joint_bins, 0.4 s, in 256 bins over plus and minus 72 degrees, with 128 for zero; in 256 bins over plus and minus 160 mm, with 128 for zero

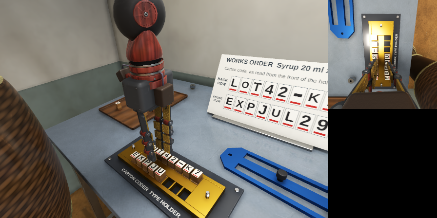R joints 53 11 54 104 -1 12 60, 265 -309 89, -1 0 -100, -93 36 1, 30. Torso joints 414. Base. Camera -24 -451 370, 81 33 -49, 32 -94 -9

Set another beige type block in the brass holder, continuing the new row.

103 133 124 121 128 134 139 58 128 128 128 128
